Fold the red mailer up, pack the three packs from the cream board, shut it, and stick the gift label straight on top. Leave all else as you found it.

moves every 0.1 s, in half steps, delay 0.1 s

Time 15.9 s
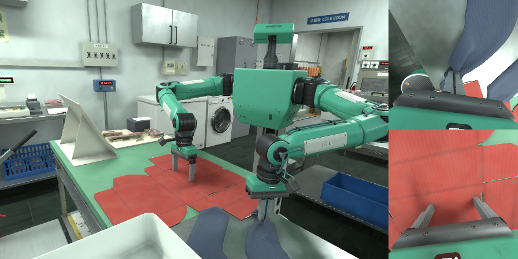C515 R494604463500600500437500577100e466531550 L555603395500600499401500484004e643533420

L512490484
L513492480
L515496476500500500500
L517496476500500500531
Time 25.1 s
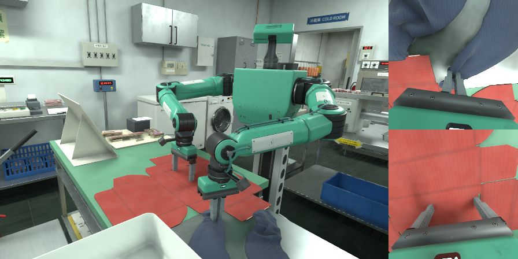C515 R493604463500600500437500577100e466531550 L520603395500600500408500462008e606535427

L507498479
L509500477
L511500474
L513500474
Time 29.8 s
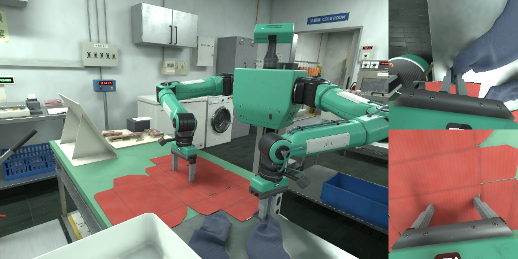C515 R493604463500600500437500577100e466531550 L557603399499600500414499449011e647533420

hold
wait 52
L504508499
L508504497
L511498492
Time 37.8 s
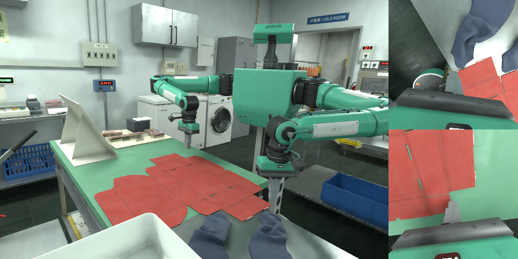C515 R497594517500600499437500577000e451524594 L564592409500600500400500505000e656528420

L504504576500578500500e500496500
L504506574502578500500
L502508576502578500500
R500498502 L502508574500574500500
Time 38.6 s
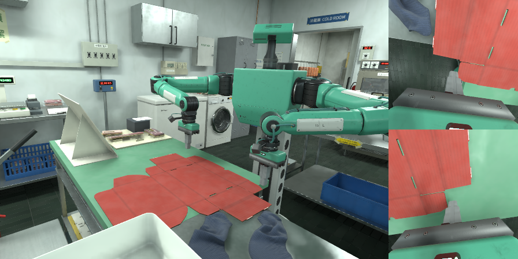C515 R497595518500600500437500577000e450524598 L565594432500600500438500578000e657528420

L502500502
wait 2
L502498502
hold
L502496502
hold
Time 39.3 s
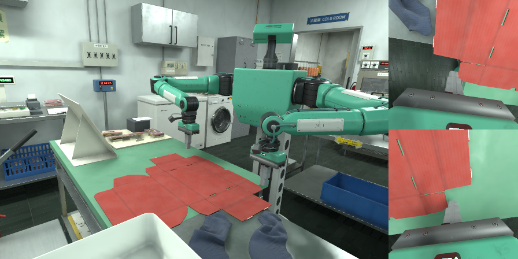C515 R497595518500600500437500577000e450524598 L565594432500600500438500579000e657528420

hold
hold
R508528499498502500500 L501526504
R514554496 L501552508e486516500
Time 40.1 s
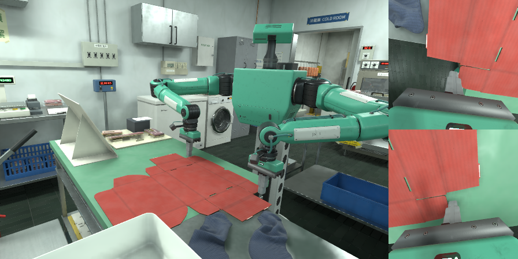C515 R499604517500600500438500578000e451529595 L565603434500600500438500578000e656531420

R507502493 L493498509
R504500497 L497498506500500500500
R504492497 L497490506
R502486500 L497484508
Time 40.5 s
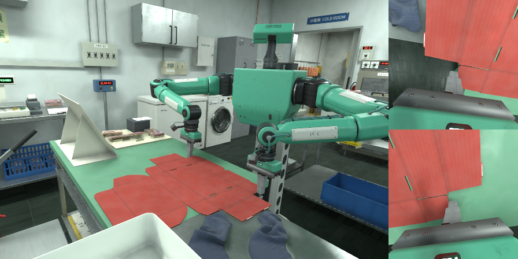C515 R499604516499600500438499578000e451530593 L564603434501600499438501578000e654532420

R501486504 L494484515
R496492515 L491492523
R488496528 L483496537
R481496541e497488549 L476496550
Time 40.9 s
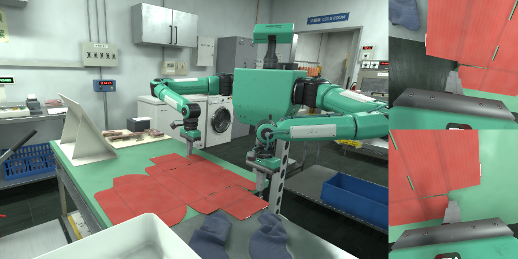C515 R498602518499600500438499578000e451529595 L563601437501600499438501578000e653531420

R475496552 L472496560
R473496556 L471496567502498502500
R475496556500498498500 L472496564
R478496549 L474496558
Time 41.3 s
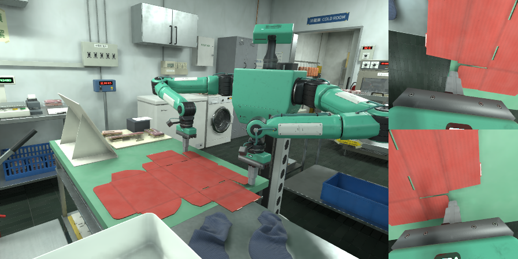C515 R493602529499600500438500578000e451527607 L558601448501600499437501578000e646533420

R485496536 L480496543
R491494521498500500500 L486494530e474500502
R499484508 L493484519e484490500
R506472499 L494472515
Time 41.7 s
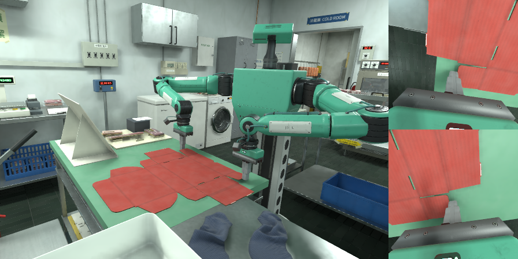C515 R489601535499600500437500578000e452526618 L554600455501600499437501578000e639533420

R511462490 L492464515
R514458486 L488460518
R518460481 L485462520
R514472486 L488472518
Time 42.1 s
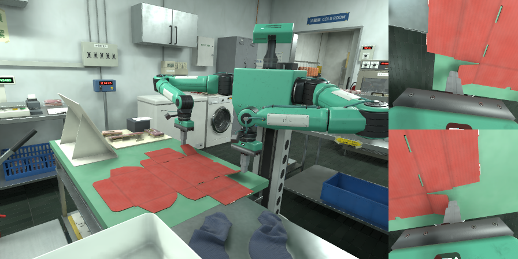C515 R491594534499600500437500578000e451524617 L553593457501600500437501578000e637530420

R497502506 L505500495
R479530527 L523530475
R481550527 L525552474
R493552511 L513552490
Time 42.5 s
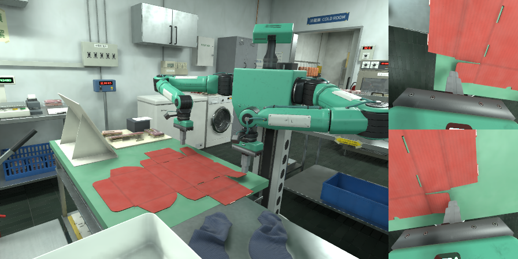C515 R489596536500600500437500578000e452524619 L554595455500600500437500578000e639531420

R506528497 L499528504
R510492486 L490494514
R521458477e493480465 L481458525e468480500
R534440465 L471440540e452470501
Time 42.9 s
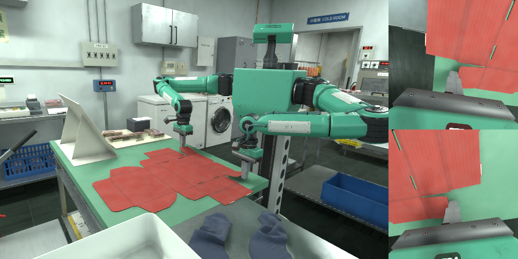C515 R489600535500600500437500578000e452526619 L554599456500600500437500578000e639534420

R549440447 L457442558
R558458434 L447460570
R559484427495500495500 L443484572507500505500
R556502434491500491500 L446500566509500507500
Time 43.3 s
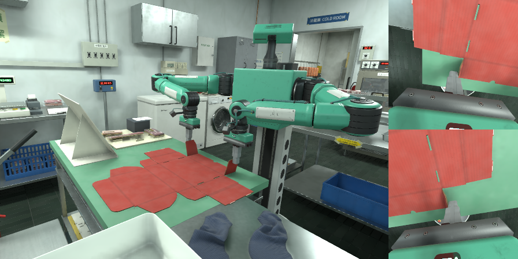C515 R499590524500600500437500578000e450522605 L545589467500600500437500578000e627529421

R553524442489500491500 L454522561509500509500
R546542451491500493500 L459540554507500509500
R535558463493500495500e506532457 L471560540507500507500e472538514
R521562477494500497500 L483564524
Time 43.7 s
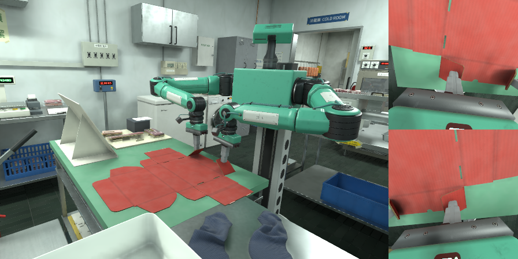C515 R509598511506600493437509577000e451528589 L534596480495600507437491577000e615536425

R511542490 L494542513502500502500
R504512499 L501510504
R501486504502500500500 L504484499500500500500
R499466506504500501500 L508464497498500498500
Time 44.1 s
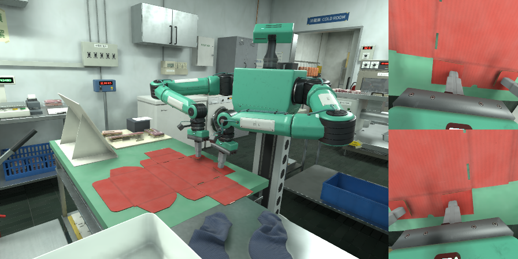C515 R510602510506599491437510577000e452530588 L534601481494600508437490577000e614538425

R499466506 L505464495
R501482504
hold
hold
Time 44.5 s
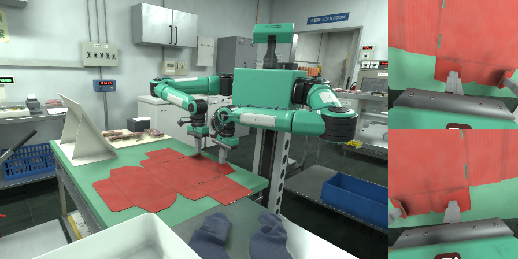C515 R509597511505600493437509577000e451528588 L534596480495600506437492577000e614536425

hold
hold
hold
R504500499
hold
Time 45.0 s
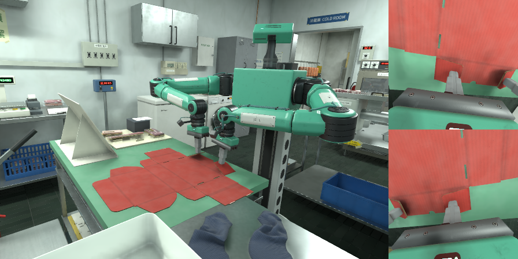C515 R509597511505600493437509577000e451528588 L534596480495600506437492577000e614536425

R502498500
hold
hold
R499476504500500502500 L506474497500500498500
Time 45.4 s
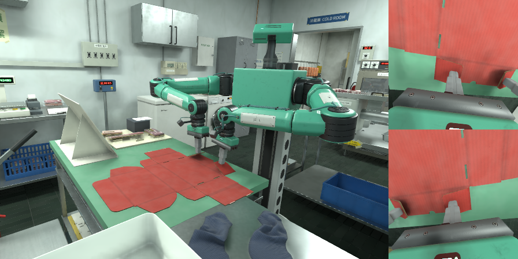C515 R509597511505600493437509577000e451528588 L534596480495600506437492577000e614536425

R491450509502500502500 L509448489498500498500
R464426515503500504500 L508426458496500499500
R433422525505500503500 L510424428495500497500
R406448537 L518450399e550464485
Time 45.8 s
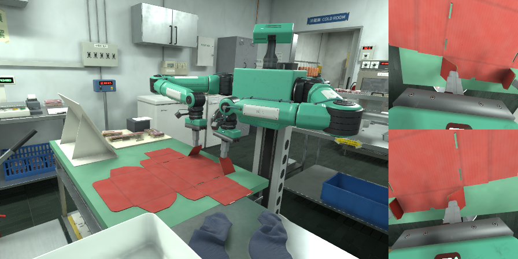C515 R504586513504600494437507577000e451523591 L535585474496600504437494578000e616531424

R392484549502500502500 L527484383498500498500e565484485
R386510554503500504500 L534510376498500498500e569494487
R385518556505500503500e505502584 L534516376495500497500e563500489
R386522556505500503500 L534520376
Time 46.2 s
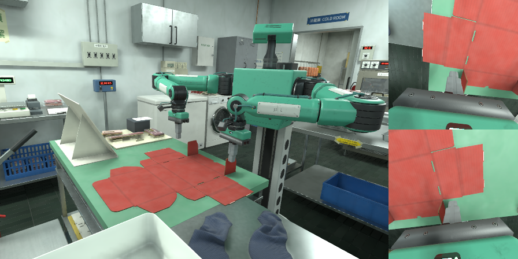C515 R479584524502600497437504578000e451520615 L541583447498600503437497578000e632526420

R388526556503500504500 L532528379495500497500
R398548552503500504500 L531548387
R407558543503500504500 L525558402496500499500
R443544526 L516544439
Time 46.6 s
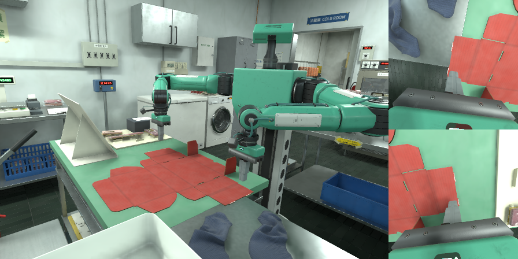C515 R459592534501600499437502578000e453522626 L546590426500600501437499578000e639528419

R481514509502500502500 L505516479
L502500500498500500500
R504496499
L502498502
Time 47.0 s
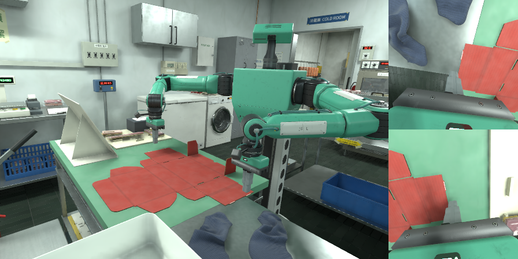C515 R454595536500600500437500578000e454523628 L547594421500600500437500578000e640530420

hold
R502512500 L500512500
R504536497 L496538499500502500500e486512502
R506548497 L494550499
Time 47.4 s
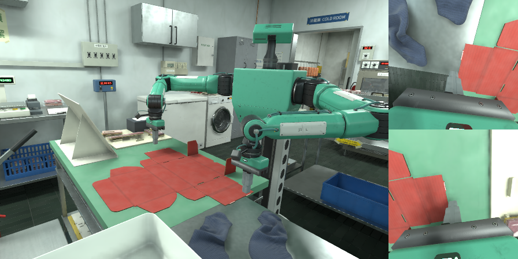C515 R454599536500600500437500578000e454525627 L547598421500600500437500578000e640532420

R506540497 L496540501
R507522495 L495522509
R513508490e495496478 L494508515
R515502488e495496480 L492500515
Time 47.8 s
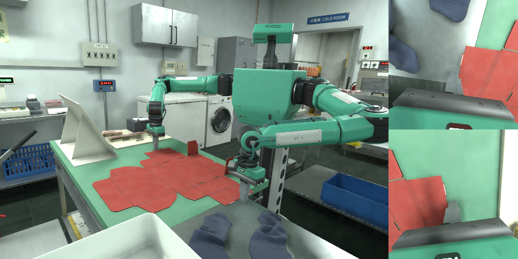C515 R455604535500600500437500578000e453526626 L546603421500600500438500578000e638534420

R511502490
R509498493498500500500 L497494505
R509490493 L497486505
R509478493 L497476506
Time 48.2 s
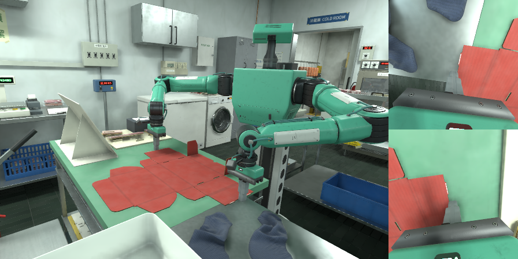C515 R455604534499600501437499578000e453525624 L545603422501600499438501578000e637534420

R509464491 L495466511
R511458490 L492460515
R515458488 L490458517
R518460483 L487462520
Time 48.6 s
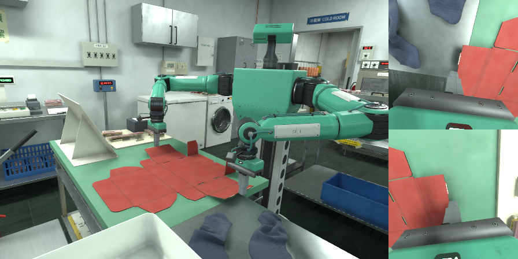C515 R456598533499600501437499578000e453524624 L545597423501600499438501578000e637532420

R519464479 L483464523
R521468477 L481470525
R521474477 L481474525
R513488488 L492490513
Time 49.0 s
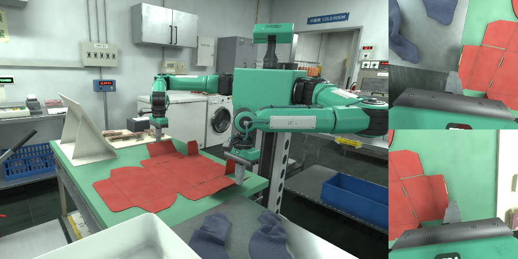C515 R460590529499600500437499578000e452522621 L541589427501600499438501578000e634529420

R497508506 L507508495e504500499
R485526522 L519528479e518508500
R479536527 L523538475e518514500
R471522506 L502522469
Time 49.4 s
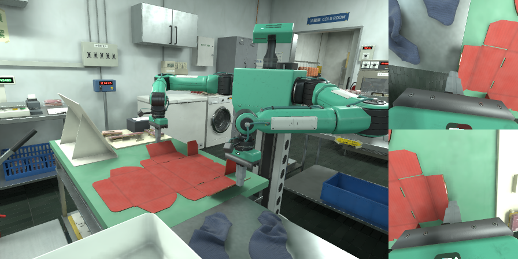C515 R458593531499600500437499578000e452522623 L543592424500600500438501578000e635529420

R456490470 L460490461
R446470429e486486429 L420470462
R453480406 L398482474
R471498393 L390500493e385502528
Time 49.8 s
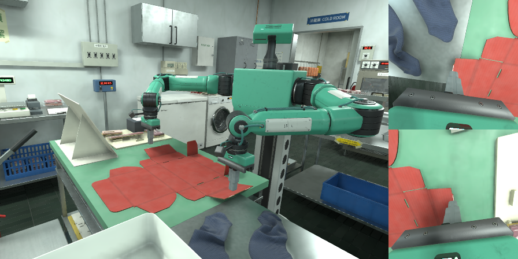C515 R448593523500600500437500578000e451522618 L533591417500600500438500578000e628529421

R491514390 L393516513e386506536
R503518415 L420518519e412510532
R506510459 L461512513
hold
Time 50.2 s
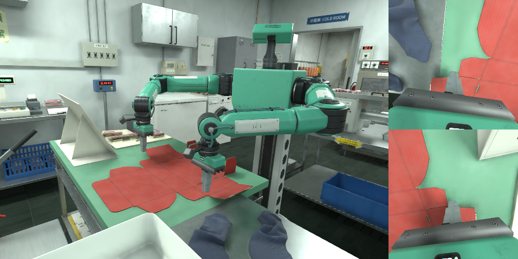C515 R445596503500600500437500578000e450523596 L513594419501600500438500578000e607530427

hold
hold
hold
hold
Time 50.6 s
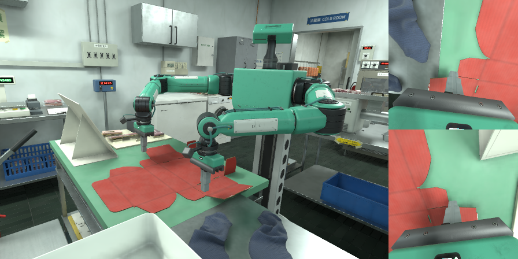C515 R446595503499600500437500578000e451523595 L513594419500600500438500578000e606531427

R500500500 L502500500
hold
hold
hold
R502526498500502500500 L500526500
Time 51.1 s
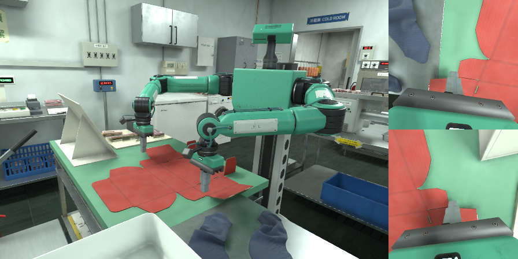C515 R445595503499600500437500578000e451523595 L513594419500600500438500578000e606531427

R502550498 L498550498500498500500
R504550497 L498550500
R505530495 L499530504
R509512493500500500500 L497512508
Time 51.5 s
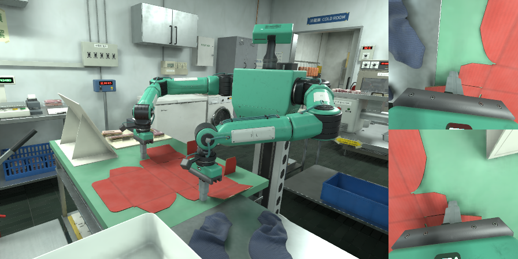C515 R445604502500600500438500578000e451527594 L512603419501600500437500578000e604535428

R511502490 L496504513
R511502490 L495502509
L497500505
R507494495 L497494505
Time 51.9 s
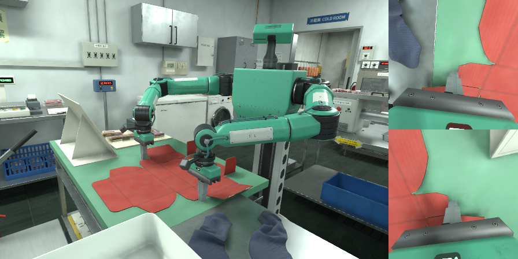C515 R446604501499600501438499578000e451527592 L511603420501600499437501578000e603536429

R507486495 L497484505
R509470493 L497470506
R511458492 L495460511e494478501
R515454488 L492454517
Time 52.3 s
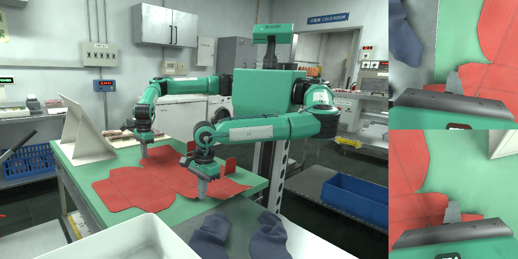C515 R446601500499600501438499578000e451527592 L511600420501600499437501578000e603535429

R516456486 L489454520
R518460481 L487462522
R516470484 L488472518
R499500504 L505500495
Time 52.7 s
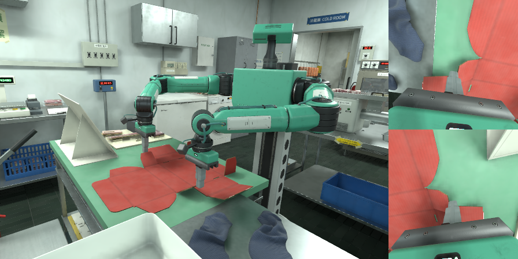C515 R449593498499600500438499578000e451523591 L509592423501600499437501578000e602530429

R481530527 L525532474
R481550527 L525554474
R493550511 L511552490
R506526497 L499526506
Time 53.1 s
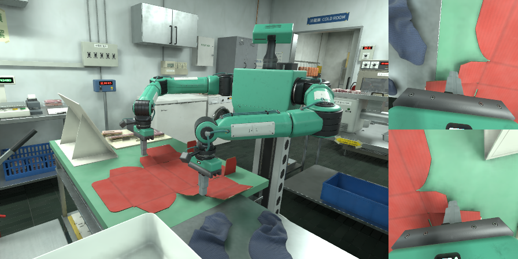C515 R446600501500600500438500578000e451525593 L511599419500600500437500578000e604533428

R513494488 L492492513
R523456475 L483456526e481478507
R533438463 L473440538e469466510
R547440445 L457442556
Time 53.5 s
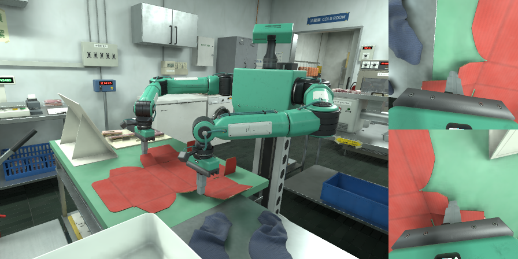C515 R448597499500600500438499578000e451526591 L509596422501600499437501578000e603533429

R558458434498500498500 L447458570502500502500
R561484427495500495500e513494434 L443484572507500505500
R555500432491500493500 L446500566509500509500
R552522440489500493500 L454522561509500509500
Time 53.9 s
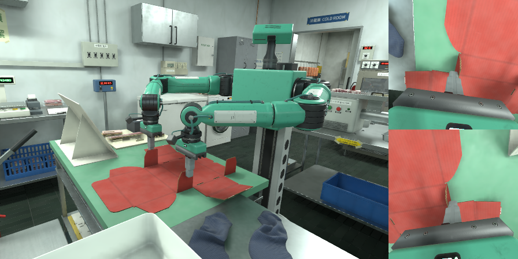C515 R459590485502600498438503578000e453523580 L498589435499600502437497578000e594529433

R546542449491500493500 L461542556507500507500
R533558463493500495500 L473558540505500505500
R521562477495500497500 L483564524505500503500
R511542490 L493542511e490522514
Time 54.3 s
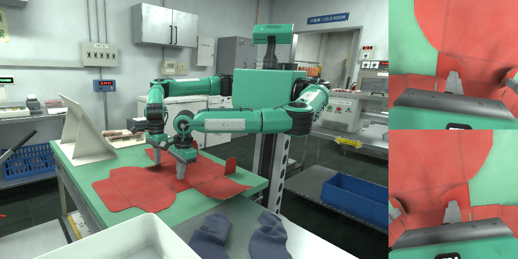C515 R467602475506600493438510578000e456530571 L490600445494600508437490577000e587537439

R504510497 L501510504500500502500
R502488502 L504488499
R499468506502500502500 L506468497498500498500
R497466506 L505464495498500498500
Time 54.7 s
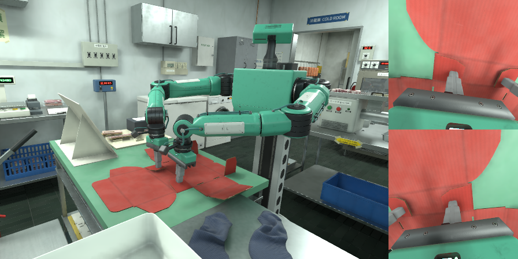C515 R467601475506600492438510578000e456530571 L490600445494600508437490577000e587537438

hold
hold
R502498500
R502498500
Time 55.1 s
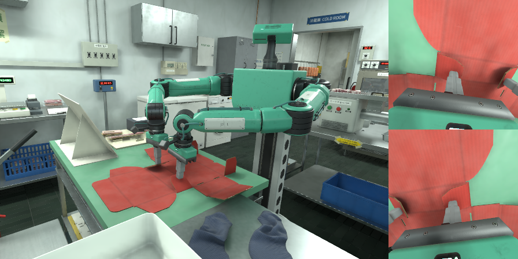C515 R466598476505600493438509578000e455528572 L491596445494600507437491577000e587535438

hold
R504496501 L504496501
hold
R504496501
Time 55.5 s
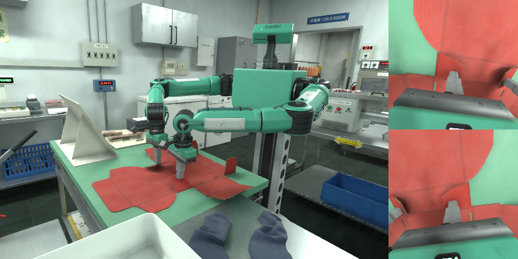C515 R467598476505600493438509578000e455527572 L491596445494600507437491577000e587535438

L502498502
hold
hold
R499474504502500502500 L506474497498500498500
R493448511505500503500 L511448490495500497500
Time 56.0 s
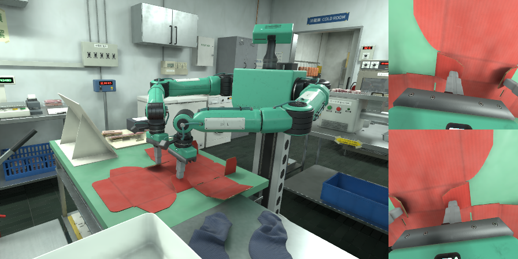C515 R467597476505600493438509578000e455527572 L491596445495600507437492577000e587535438

R481424527507500507500 L525424474491500495500e505450489
R473420540511500509535 L540420468489500491535
R476444532514500500500 L562438494
R484478514513500490500 L579466530496500499500
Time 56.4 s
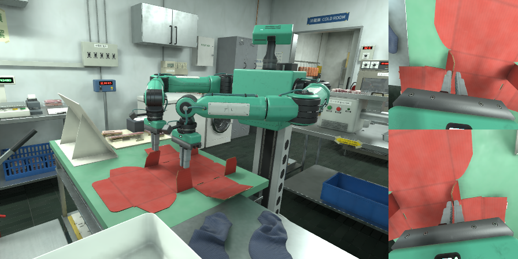C515 R462583482501600499438501578017e454521575 L497581440499600500437499578021e590526435

R492500501512500486500 L589486546488500514500
R494500499512500486500e508502473 L588488551476500530500
R494498501512500486500 L588492557469500539500
R492498503512500486500 L587496561467500541500
